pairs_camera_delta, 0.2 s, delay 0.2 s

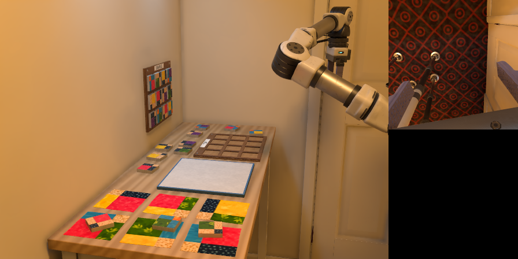R 502 -175 1434, -1 96 29, 9 -29 95, 110. Base. Camera 1283, -1 -96 -26

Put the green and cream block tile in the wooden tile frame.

position x=-1 y=+0 z=-1 rotation rx=+0.1 ry=+0.0 rz=-0.1 | base forward=+64 left=+57 turn_left=-3.7
